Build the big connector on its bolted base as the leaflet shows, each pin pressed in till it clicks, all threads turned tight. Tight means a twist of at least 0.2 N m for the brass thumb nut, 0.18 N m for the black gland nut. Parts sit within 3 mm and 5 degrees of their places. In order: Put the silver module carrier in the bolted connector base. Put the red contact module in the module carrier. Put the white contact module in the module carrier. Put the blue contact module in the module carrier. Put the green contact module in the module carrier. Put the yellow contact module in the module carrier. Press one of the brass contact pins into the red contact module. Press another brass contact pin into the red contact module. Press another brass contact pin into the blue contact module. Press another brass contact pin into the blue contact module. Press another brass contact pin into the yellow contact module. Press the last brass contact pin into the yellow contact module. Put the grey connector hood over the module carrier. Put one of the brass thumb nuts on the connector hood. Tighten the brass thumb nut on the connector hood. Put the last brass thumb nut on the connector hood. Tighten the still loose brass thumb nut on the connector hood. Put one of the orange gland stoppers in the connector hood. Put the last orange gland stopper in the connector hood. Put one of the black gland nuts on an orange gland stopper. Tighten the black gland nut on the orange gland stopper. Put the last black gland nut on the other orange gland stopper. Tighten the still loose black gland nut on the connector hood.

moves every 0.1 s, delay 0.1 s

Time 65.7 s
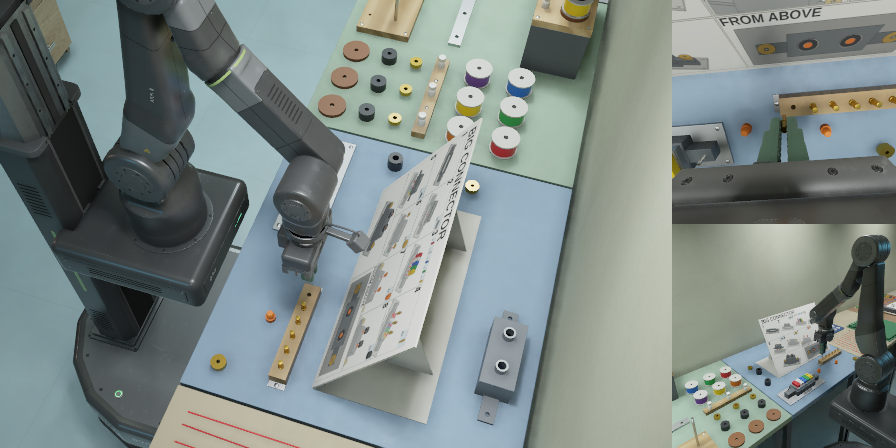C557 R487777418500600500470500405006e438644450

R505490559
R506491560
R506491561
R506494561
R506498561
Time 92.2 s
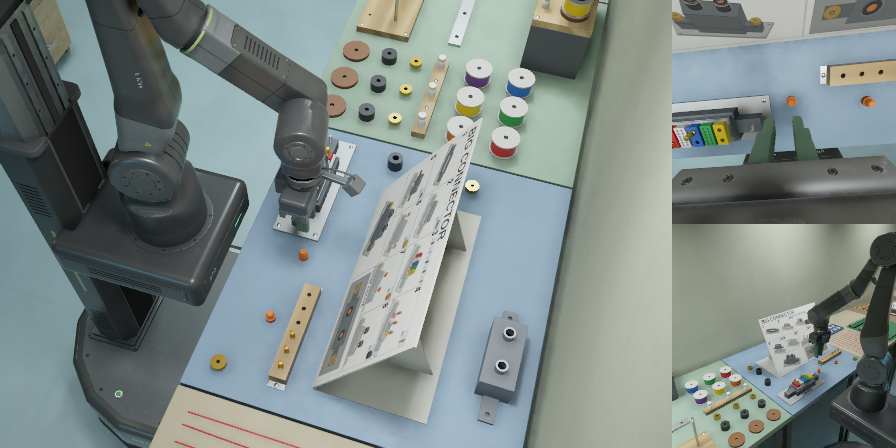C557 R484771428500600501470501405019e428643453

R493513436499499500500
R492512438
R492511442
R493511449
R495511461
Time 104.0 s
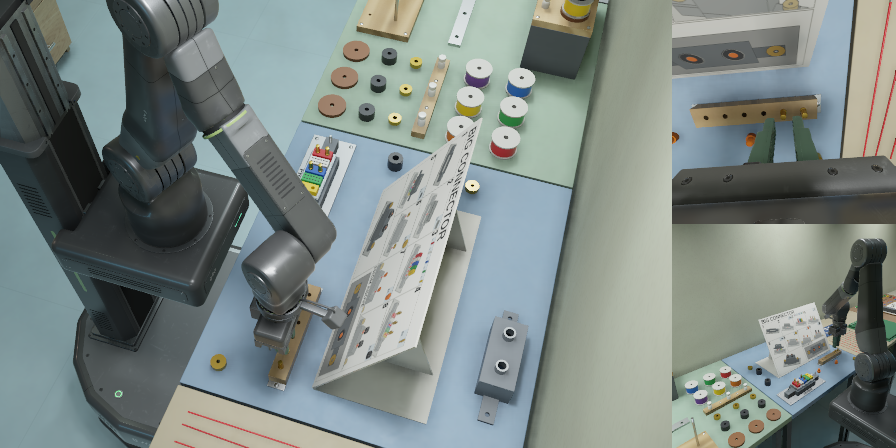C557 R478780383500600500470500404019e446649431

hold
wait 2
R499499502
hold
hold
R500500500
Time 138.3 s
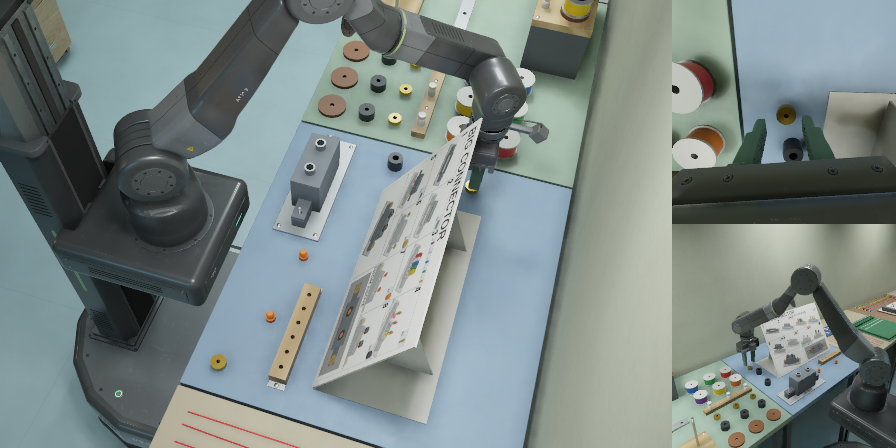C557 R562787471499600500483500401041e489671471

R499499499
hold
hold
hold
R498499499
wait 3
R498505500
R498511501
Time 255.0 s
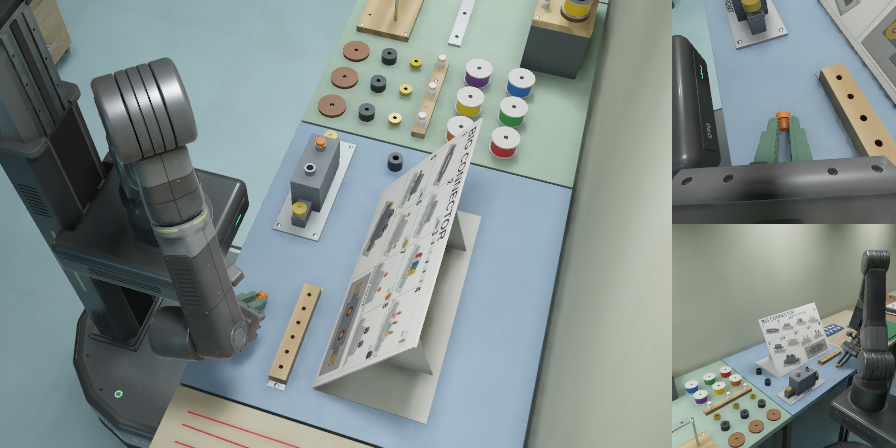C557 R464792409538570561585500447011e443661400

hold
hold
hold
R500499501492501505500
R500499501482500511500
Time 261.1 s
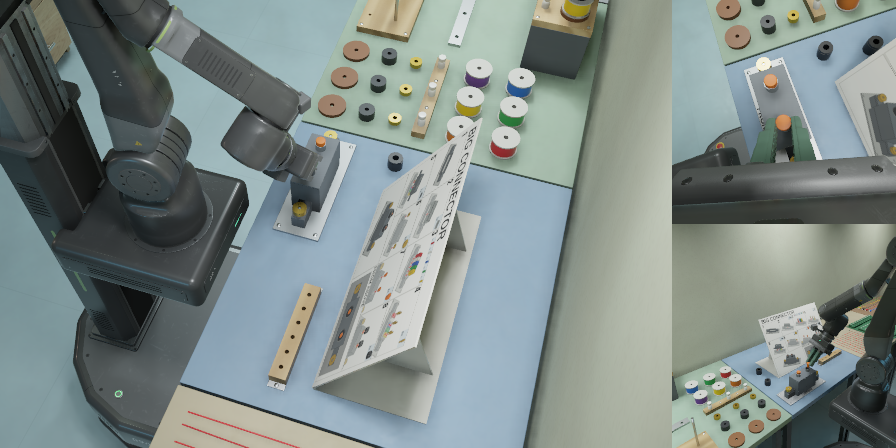C557 R484766464531582548584499446016e414643455

hold
R500501500
R501503501
R502505501
R501505500
R500505500
R499505500
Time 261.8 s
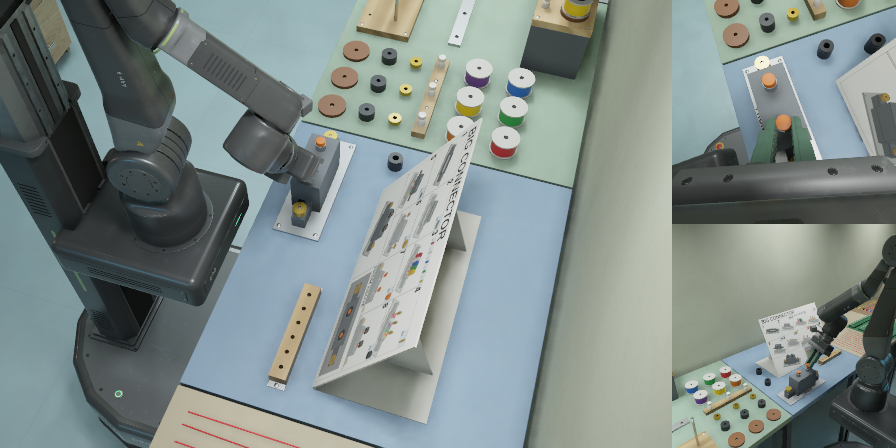C557 R485769464531582548584499446016e417643455

R500504500
R500502499500500501510
R500500499500500501508
R500499500500500500500
hold
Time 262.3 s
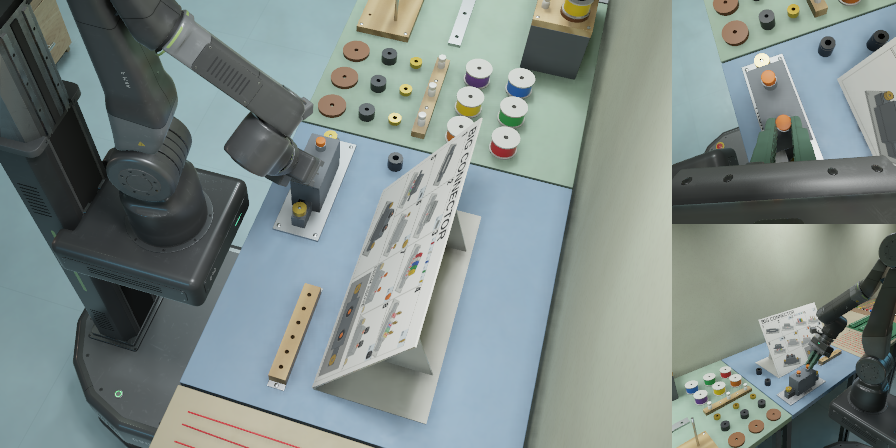C557 R485770464531582548584500446026e419643455

R500500500
hold
hold
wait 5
R501500500
hold
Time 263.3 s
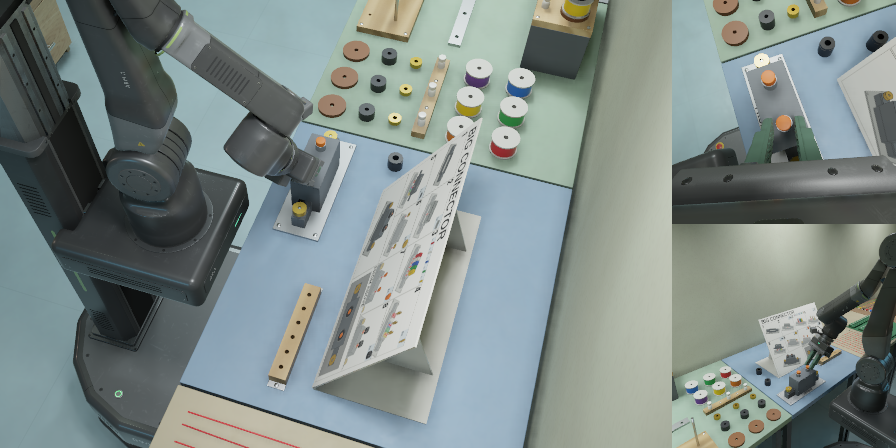C557 R485770464531582548584500446024e419643455

hold
hold
R500488500500499500500
R501477501499496501500
R504477506494484503500
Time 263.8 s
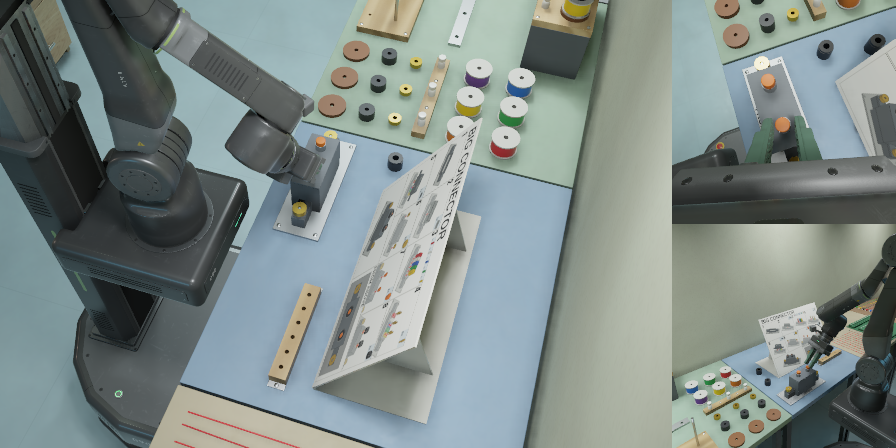C557 R485765465529583548586500448024e413643456

R510483510490472504520
R517490514487466504500
R522496516485464503500
R528503520485463501500
R532509522485463499500
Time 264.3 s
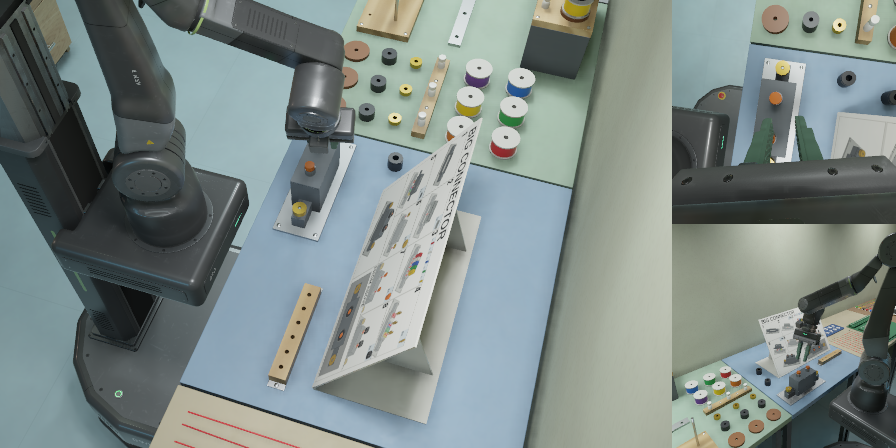C557 R493760471500593537600500500036e421643455

R536514522485463497500
R539518521486463494500
R540523519488463492500
R539527517490463492500
R536530512493465493500
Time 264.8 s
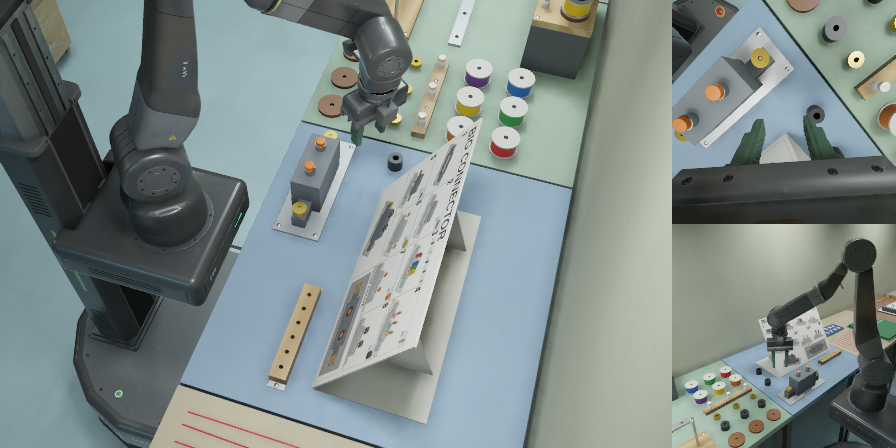C557 R516771484494600505571501570044e452649469

R531532507496469494500
R521528502498478495500
R511522499500487497500
R504512498500494498500
hold
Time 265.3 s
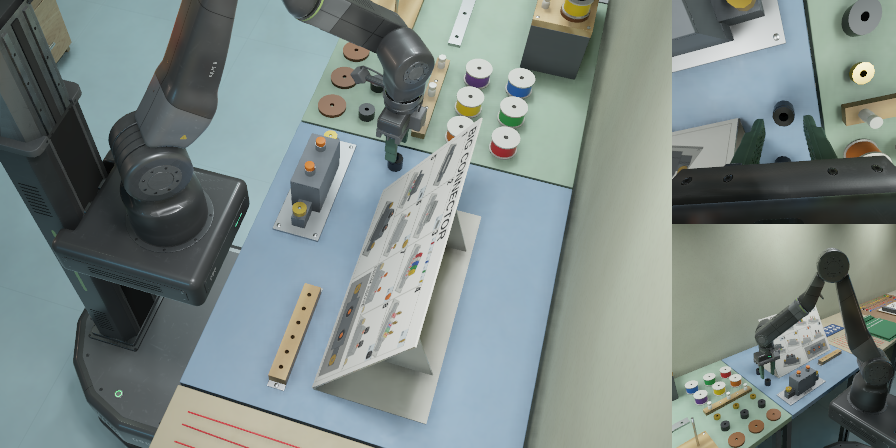C557 R526784486500600499542501591044e466656476

hold
hold
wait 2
R499499499
R498499498
hold
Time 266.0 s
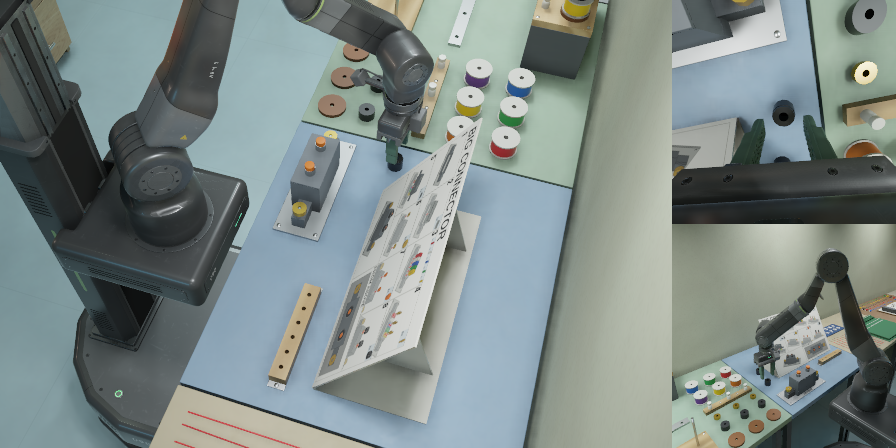C557 R526784485500600499542500591044e465656476

hold
hold
R500508500
R500517500
R499520500
R499518499
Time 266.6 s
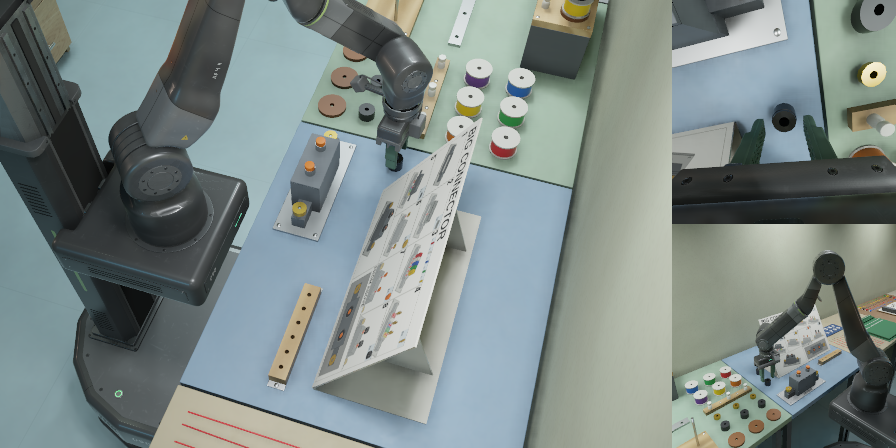C557 R526790485500600499542500591044e469658478

R499510499
R499503499
hold
R499499500501500500460
R500499500501500500460
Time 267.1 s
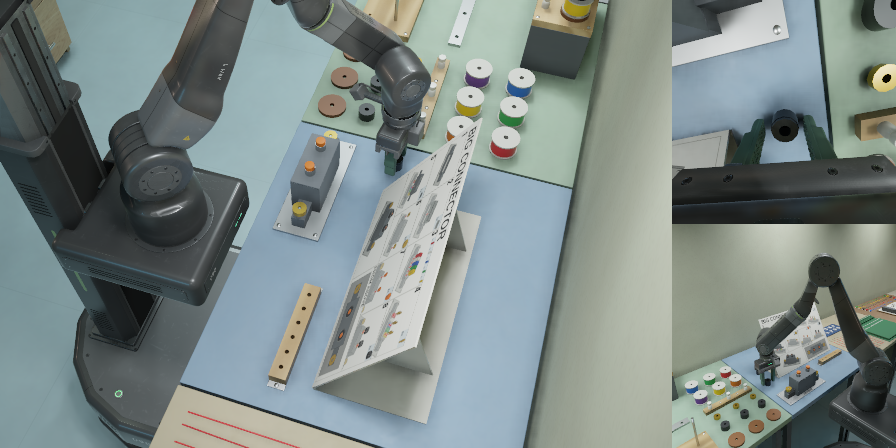C557 R526793485500600500542500591044e471660479

R500499499500500500460
hold
R499500500500500500462
hold
hold
hold
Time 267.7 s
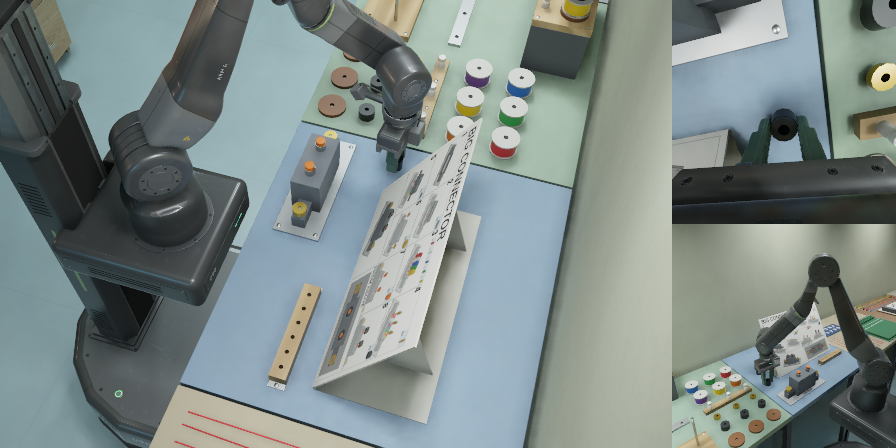C557 R526793485500600500542500591030e471660479

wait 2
R493487498500498500500
R485473497500495500500
R474461495500491500500
R465455494500488500500
R461452493500486500500
R459454492500484500500
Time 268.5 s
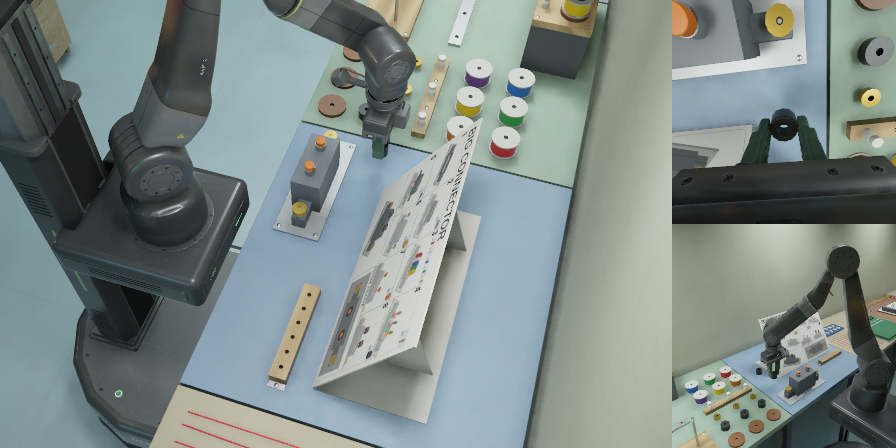C557 R514775483501600500528500596030e448648470

R458462492500482501500
R458471493500480501500
R463485494500478501500
R470499495500477501500
R482509497500483501500
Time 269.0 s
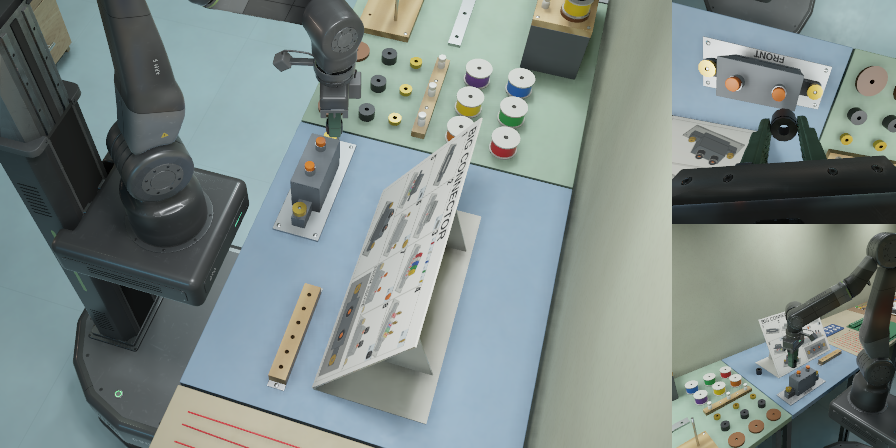C557 R493760480500600500491500600030e424643458

R492513498500490500500
R498510499
hold
hold
hold
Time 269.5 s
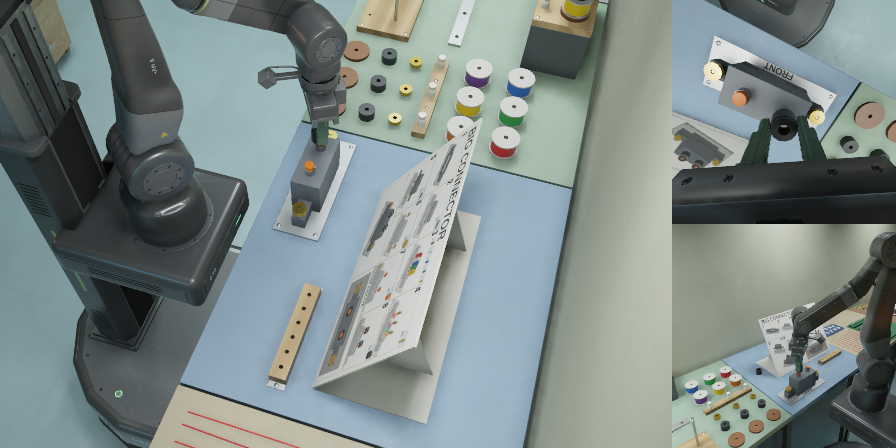C557 R489765479500600500478500598030e425643459

hold
hold
R501500500
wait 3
R500501500
R500502501
R500504500
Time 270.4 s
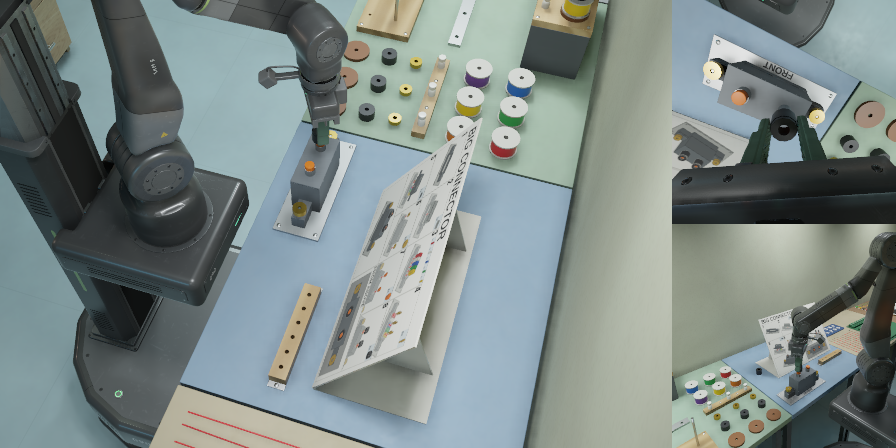C557 R490765479500600500478500598030e426643459

R500505500
R500505500
R500505500
R500506499
R500506499
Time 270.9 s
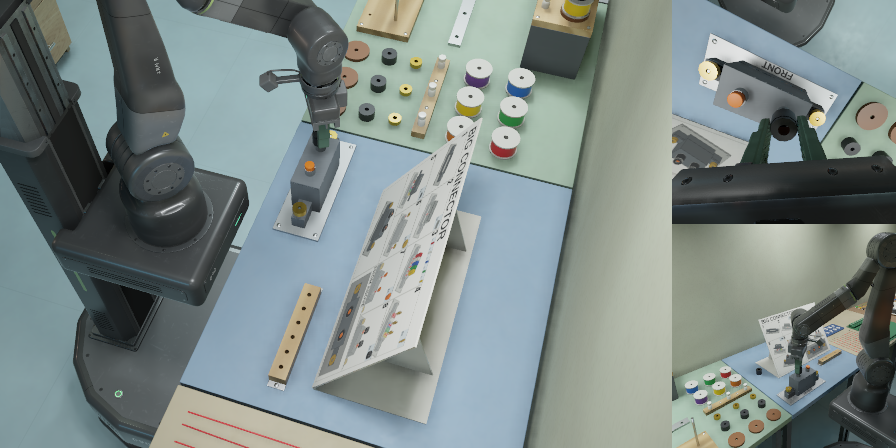C557 R490767479500600500478500598030e428643460

R500505500
R500505500
R500505499
hold
hold
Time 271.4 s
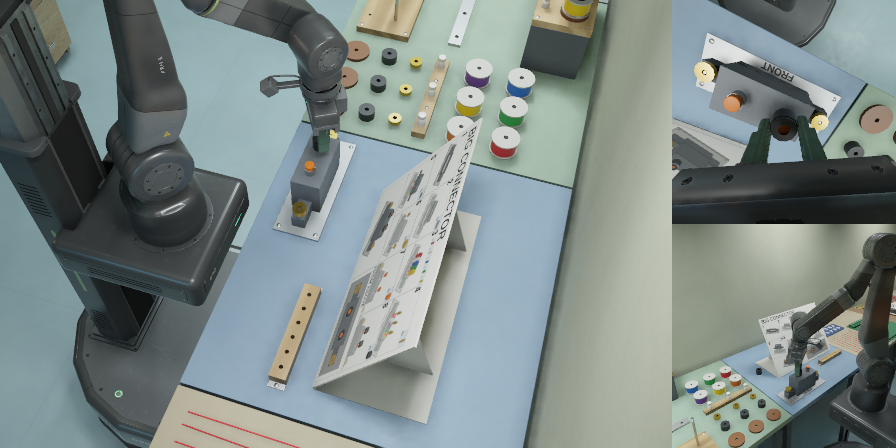C557 R490770479500600500478500598030e430643462

R500501500500523500500
R500501500500545500500
R500501500500554500500
R500501500500555500500
R500501500500556500500
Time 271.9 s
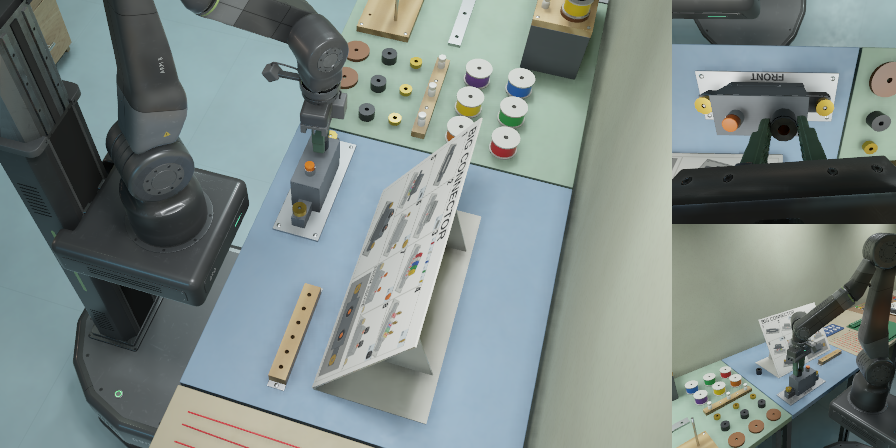C557 R490770479500600500539500592030e430643462

R500501501500556500500
R500501501500556499500
R500501501500555499500
R500501501500555500500
R501501501501556500500
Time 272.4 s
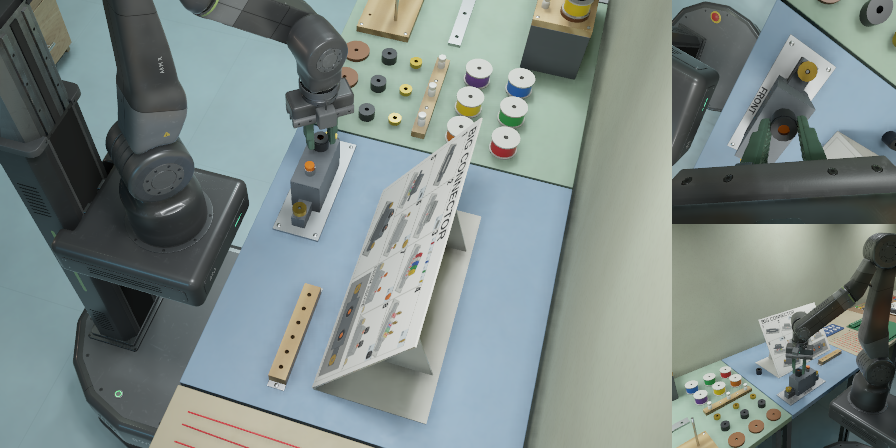C557 R490770479500600500599500515030e430643462

R501501501500556499500
R501501501500556499500
R501501501501556499500
R502501501501555499500
R502501501500555499500
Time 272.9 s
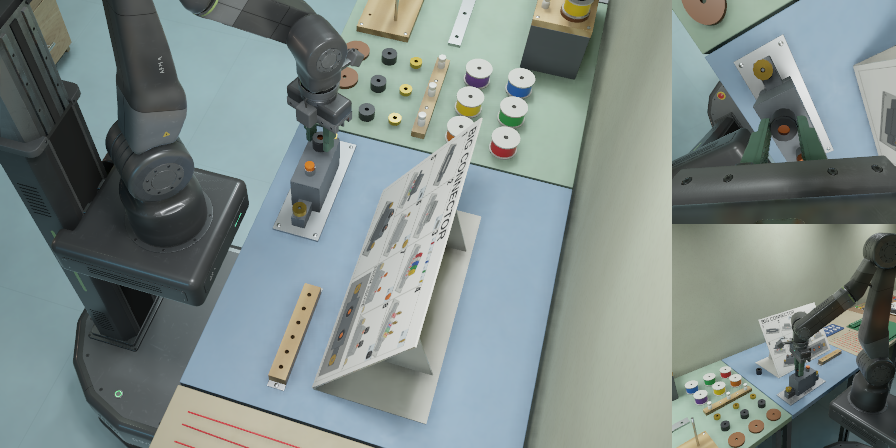C557 R489770479500600500564500423030e430643462

R502501501500556499500
R502501501500556499500
R502501500500555499500
R502501500500555499500
R502501500500556499500
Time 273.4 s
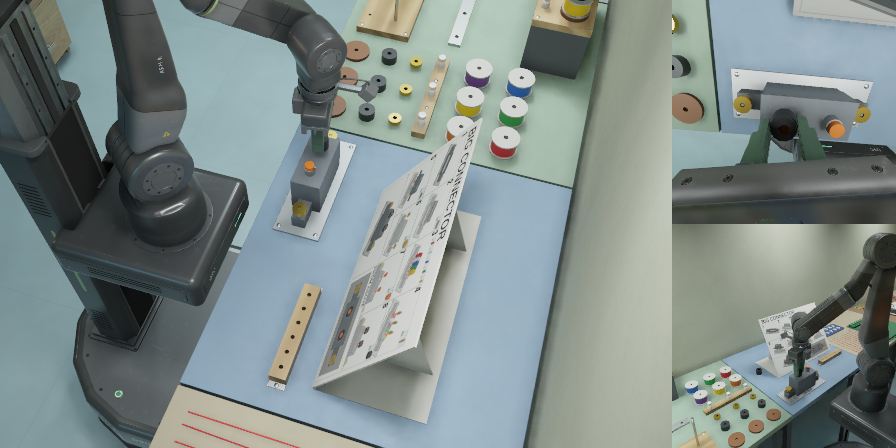C557 R489770479500600500468500405030e430643462

R502501500500556499500
R502501499500555500500
R502501499500555500500
R502501499499556500500
R501501499499556500500
